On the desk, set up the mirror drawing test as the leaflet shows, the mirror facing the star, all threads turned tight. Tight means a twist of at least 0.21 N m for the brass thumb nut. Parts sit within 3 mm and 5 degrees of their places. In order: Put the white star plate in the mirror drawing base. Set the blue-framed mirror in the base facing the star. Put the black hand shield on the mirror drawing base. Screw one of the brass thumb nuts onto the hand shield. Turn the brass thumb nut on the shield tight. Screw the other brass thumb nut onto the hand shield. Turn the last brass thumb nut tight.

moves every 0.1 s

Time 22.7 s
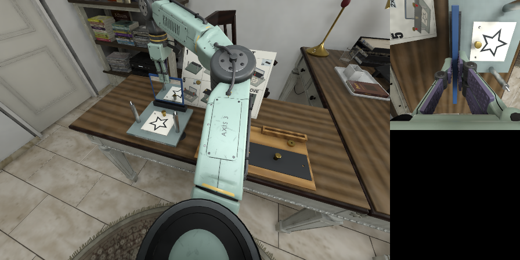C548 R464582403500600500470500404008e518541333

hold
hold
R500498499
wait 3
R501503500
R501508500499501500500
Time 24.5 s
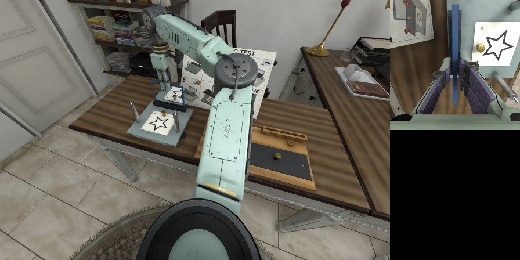C548 R464591403500600499470499405016e521546334

hold
hold
hold
hold
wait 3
R500493500500500500513e498493498
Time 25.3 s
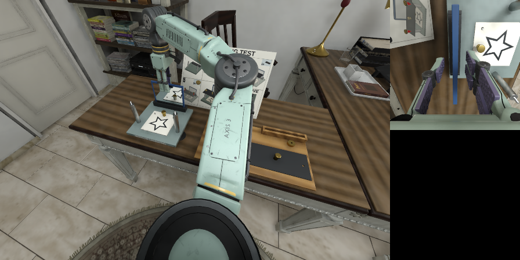C548 R464591403500600499470499405038e521546334

R500484500
R503472498500498500500
R508468494500494500500
R523474485500489500500
R536486476500485500500e541489481
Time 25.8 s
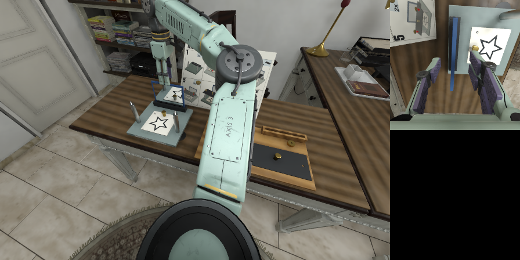C548 R468579400500600500478500403051e523541331

R545496470500483500500e552493475
R546502469500482500500e552498473
R546506469499482500500e549503473
R547508469499482500500e548506471
R546509469499482500500e544508470
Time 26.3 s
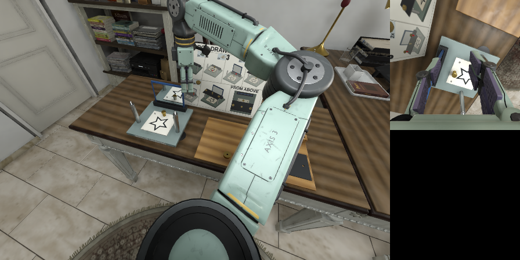C548 R489579386500600500505500400051e549539318

R545511469499482500500e542511468
R545511469499482500500e539512467
R546512469499481500500e537514466
R546513469499481500500e534516465
R545513470499482500500e532518463
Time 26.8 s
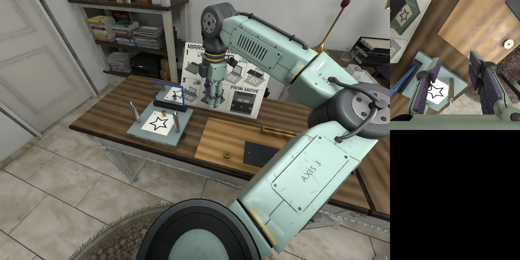C548 R512585371500600501537501407051e569546300

R544513470499482500500e528515461
R546513469499482500500e524503454
R544514470499482500500e521504454
R544513470499482499500e519509455
R545514470499482500500e515505453
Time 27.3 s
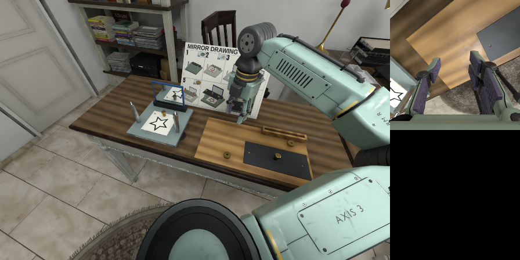C548 R538592354500600500567500426051e582551278

R544514470499482500500e512504453
R544514470500482500500e511512454
R543514470500482500500e507508455
R544514471500483499500e503503456
R543514471499482499500e502506459
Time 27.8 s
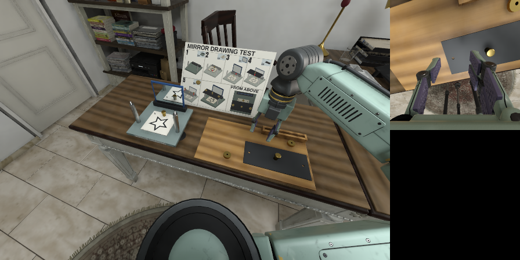C548 R560599339500600501587500450051e587554254

R540514472499483500500e502514464
R536513476500485500500e501516469
R527509482500490500500
R518506488500495499500
R509503494499498499500
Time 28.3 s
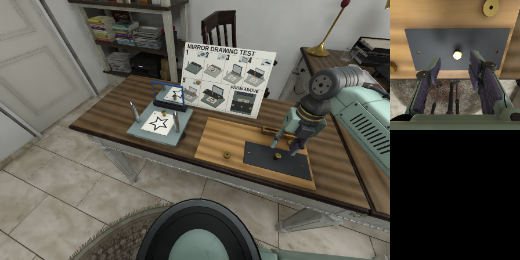C548 R576605328500600501595500470051e587561239

hold
hold
R499500501500500500500
R500500500
R500500500
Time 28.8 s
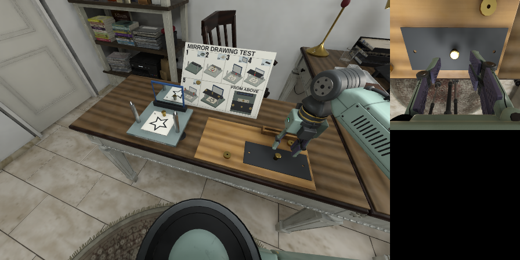C548 R577605327500600500596500471051e587561239

R500505500500500500488
R499513501
R498521500
R499523500e501509498
R500523500e501510496
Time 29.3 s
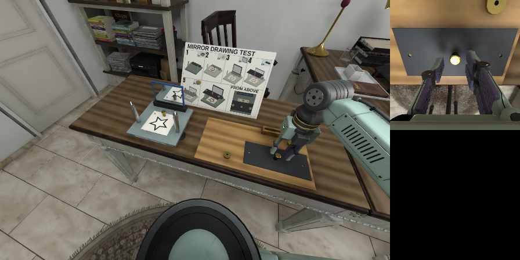C548 R577614328500600500596500471039e588565239

R500521500e501510497
R500517500e501509498
R500508500e500502500
hold
hold
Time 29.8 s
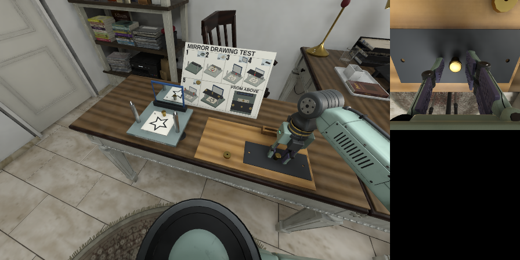C548 R577619328500600500596500471039e588567238

R500499500500500500461
hold
hold
hold
hold
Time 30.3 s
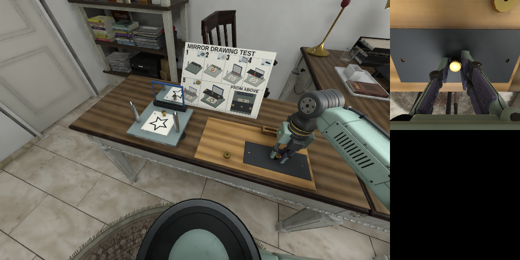C548 R577619328500600500596500471020e588567238

hold
hold
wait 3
R500493500
R499484501
R495472502
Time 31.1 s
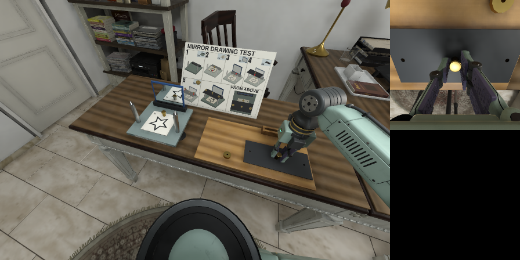C548 R577616328500600500596500471020e588566239

R487464504e499482508
R476462508e498476514
R466463511500500500500e497474520
R459468514e497477525
R455471515e497480528
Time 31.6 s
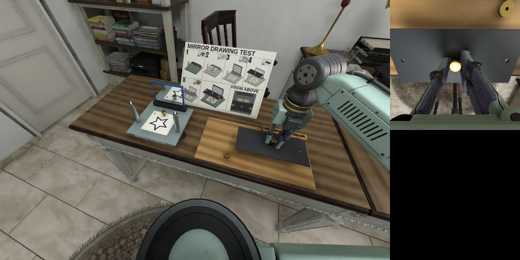C548 R563598332500600500596500471020e587555246

R453475516e495479531
R453478516e493479532
R451480517e492479533
R450481517e489479536
R449483517e487480537
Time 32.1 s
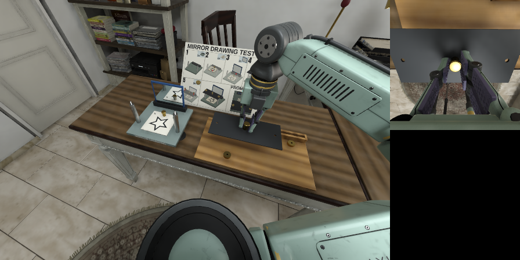C548 R538587340500600500596500471020e583544264

R450485517e485481537
R449486517e482481538
R449486517e482490543
R448488517e481499548
R448489518e478496546
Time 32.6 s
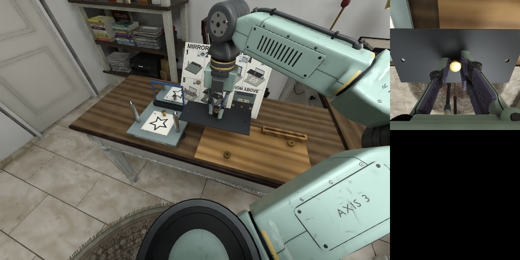C548 R515580348500600500596500471020e574537285

R449491518e475498545
R448491517e472501546
R448493517e468499543
R448494518e464492537
R448495517e463493534
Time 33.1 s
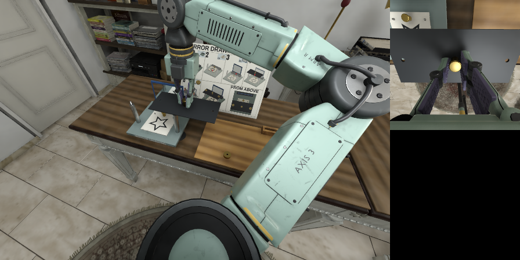C548 R488576356500600499596499471020e558535307

R448497517e462505538
R447500518
R448504518
R454508516
R462513513e469503518
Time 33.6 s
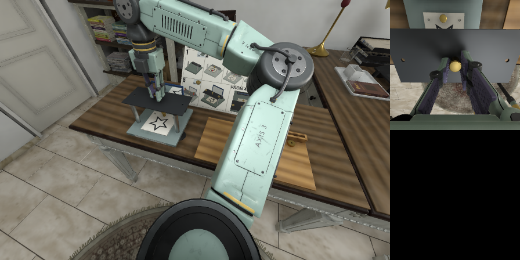C548 R460577366500600499596499471020e537537324

R476516509
R489515504
R498509501
hold
hold
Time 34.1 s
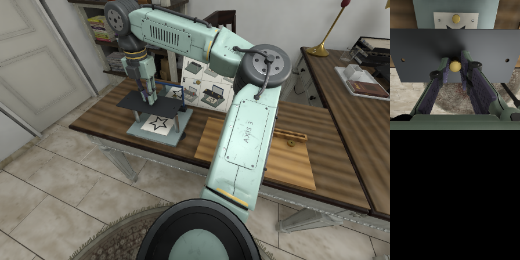C548 R453583368500600500596500471020e532539328

hold
R501503500
R502507500
R502512500
R501514500
R500514500e503504501
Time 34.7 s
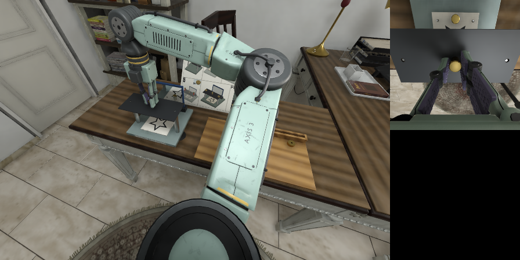C548 R454587368500600500596500471020e533542328

R500512500
hold
R500502500
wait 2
R500502500500501500531
hold
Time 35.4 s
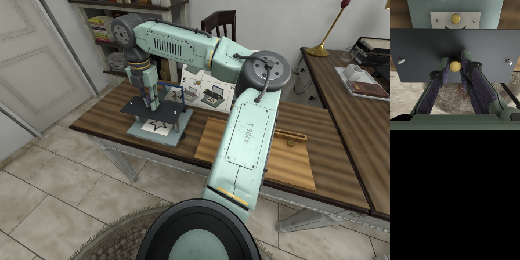C548 R454590368500600500595500470021e534543328

R500501500500500500500
hold
hold
hold
hold
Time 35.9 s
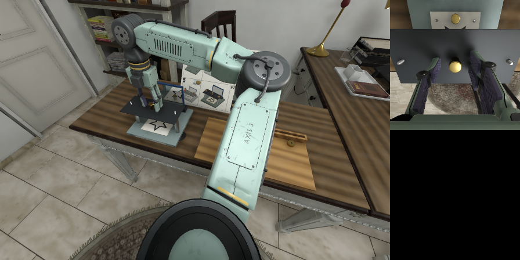C548 R454590368500600500595500470051e534543328

hold
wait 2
R500493500500500500507
R502484500
R510475498e504488492
R521472497500501500500e512487487
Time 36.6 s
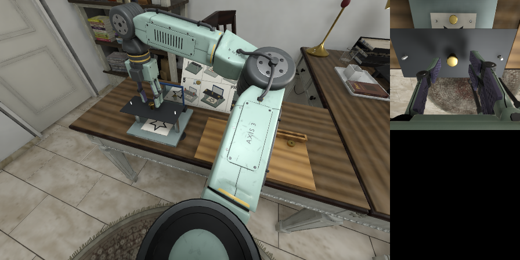C548 R456583368500600500595500470051e534540327

R537480494500502500500e527492481
R550493492500502500500e539500477
R557503490499502500500e544506474
R557506490499502500500e543509472
R556508490499502500500e540510470
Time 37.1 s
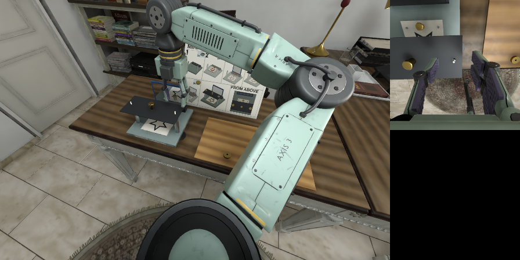C548 R482581363499600500594501467058e553540315

R556509491500502499500e538512469
R557511491500502499500e536513467
R557512491499502499500e533513466
R557512490499502500500e530515466
R555512491499502500500e527515466
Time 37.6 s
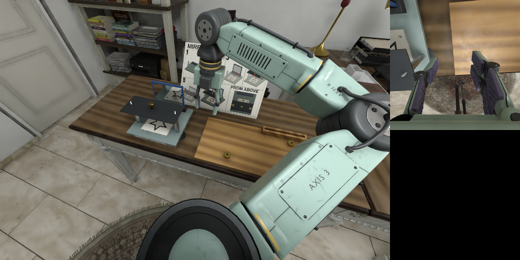C548 R511586359499600500593501463058e571547298

R557513490500502499500e525513463
R556514491500502499500e519500459
R557514490500502499500e517499458
R557513490500502500500e515506463
R555514491500502500500e513513470
